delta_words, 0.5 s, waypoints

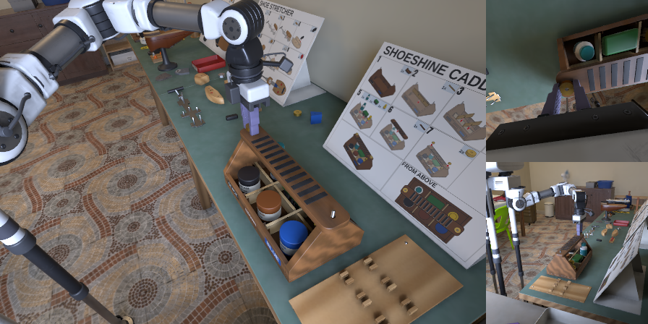R -15 360 537, 0 100 1, 42 1 -91, 24. Base. Camera 514, -6 66 75, 100 9 0

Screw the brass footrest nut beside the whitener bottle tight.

R right 2 down 1 cw 30 close 24 B500500500
